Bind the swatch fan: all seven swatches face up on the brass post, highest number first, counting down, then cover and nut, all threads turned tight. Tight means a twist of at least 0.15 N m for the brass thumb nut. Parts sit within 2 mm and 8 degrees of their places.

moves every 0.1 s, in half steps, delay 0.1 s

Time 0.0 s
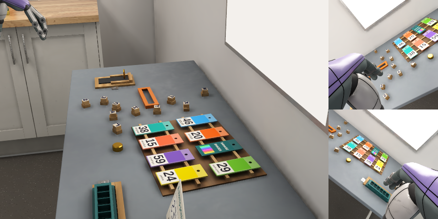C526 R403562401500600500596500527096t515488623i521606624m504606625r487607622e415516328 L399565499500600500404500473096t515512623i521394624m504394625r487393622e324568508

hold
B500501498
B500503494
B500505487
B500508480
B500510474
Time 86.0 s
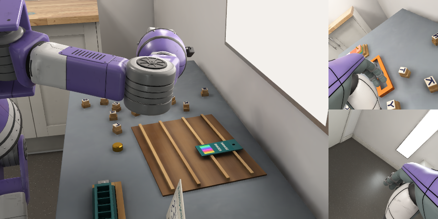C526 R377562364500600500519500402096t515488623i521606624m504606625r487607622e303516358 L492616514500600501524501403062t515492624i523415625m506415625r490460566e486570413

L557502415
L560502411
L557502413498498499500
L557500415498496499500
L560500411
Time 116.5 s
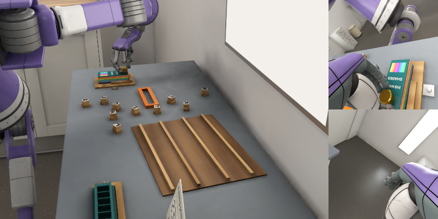C526 R369562410500600500519500402096t515488623i521606624m504606625r487607622e295516404 L455617586500600500563500577030t515475624i524431625m507431625r490459566e469555533

hold
L500500500500508500500t500496500i500504500m500504500
L500500500500518500500
L500500500500536500500t500496500i500504500m500504500
L502500501500554500500t500497500i500504500m500504500
L502500499500574500500t500501500i500504500m500499500
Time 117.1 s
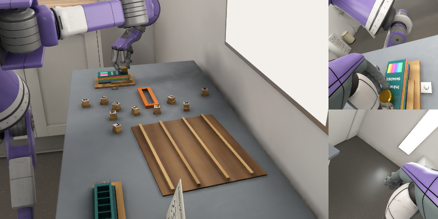C526 R369562410500600500519500402096t515488623i521606624m504606625r487607622e295516404 L455617586500600500578500563022t515472624i524434625m507434625r490459566e472556528

L501500498500592500500t500499500i499500500m499500500
L501500498502602501500t500494498i499502499m500502499r500500499
L502500499502606501500t500489497i499504498m500505498r500500497
L501500498500608500500t500489497i499506498
L500500500500606500500t500491498m500505499r500500497
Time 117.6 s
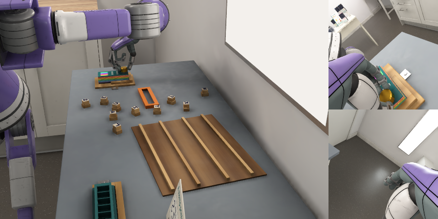C526 R369562410500600500519500402096t515488623i521606624m504606625r487607622e295516404 L456617586501600499597499477020t516470624i524434625m506435625r490459564e482559503

L500500500502600501500r500500497
L501500498502592501500
L501500498502586501500r500500497
L500500500500582500500
L500500500500578500500r500499497
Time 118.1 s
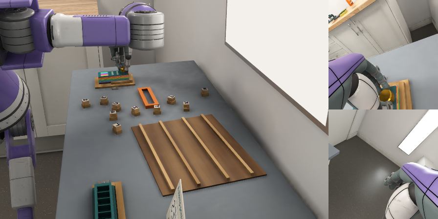C526 R369562410500600500519500402096t515488623i521606624m504606625r487607622e295516404 L455617586500600499544499410020t516470624i523435625m506436625r490459559e483560492

L500500500500584500500
L500500500500584500500
L500500500502592501500t499491498r500499499
L500500500500598500500
L499500502500606500500
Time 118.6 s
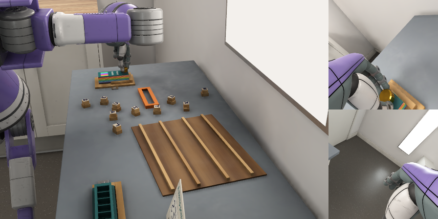C526 R369562410500600500519500402096t515488623i521606624m504606625r487607622e295516404 L455617586500600500464499407020t515470624i523435625m506436625r490458556e481559506

L499500502500608500500
L500500500500608500500
L500500500498608499500
L498500501498606499500e455492580
L498500501498598499500
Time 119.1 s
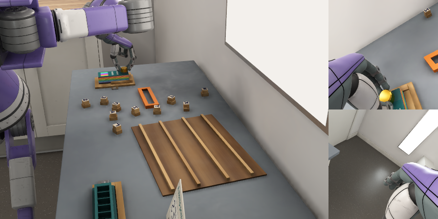C526 R369562410500600500519500402096t515488623i521606624m504606625r487607622e295516404 L455617586499600500402499482020t515470624i523435625m506436625r490457556e471557530

L500500500500580500500
L500500500500558500500
L500500500498538499500
hold
hold
